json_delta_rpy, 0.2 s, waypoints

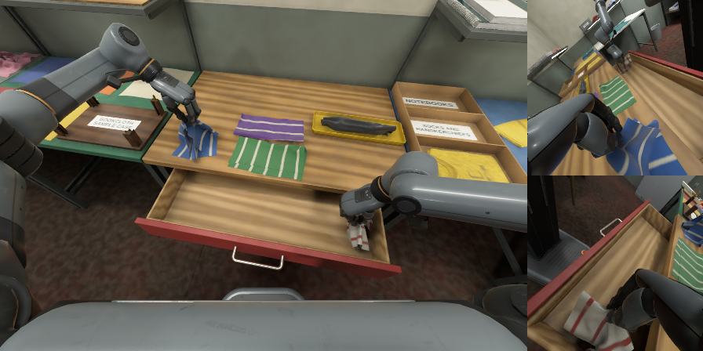R 344 -265 762, -5 -33 -94, 16 93 -33, 0, tips 17 37 124, 24 51 125, 6 50 124, -14 43 56. L 617 236 898, 0 0 -100, 18 98 0, 0, tips 17 -43 121, 24 -58 124, 6 -54 123, -14 -42 56. Base. Head 0 55. Camera 122 0 1305, 57 0 -82, 0 -100 0

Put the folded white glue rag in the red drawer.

{"right": {"position": {"x": 1.0, "y": 11.0, "z": -8.5}, "rotation": {"roll": -2.5, "pitch": 0.6, "yaw": 0.0}, "thumb": {"thumb_x": 2.2, "thumb_y": 23.6, "thumb_z": -9.0}, "index": {"index_x": -0.9, "index_y": -11.5, "index_z": -4.5}, "middle": {"middle_x": 0.0, "middle_y": -9.3, "middle_z": -5.2}, "ring": {"ring_x": 0.2, "ring_y": -0.8, "ring_z": -0.2}}, "left": {"position": {"x": 0.1, "y": 0.0, "z": -0.1}, "thumb": {"thumb_x": 2.0, "thumb_y": -11.2, "thumb_z": -4.3}, "index": {"index_x": -0.9, "index_y": 8.5, "index_z": -3.1}, "middle": {"middle_x": 0.0, "middle_y": 5.5, "middle_z": -2.9}, "ring": {"ring_x": 0.2, "ring_y": 0.3, "ring_z": 0.6}}}
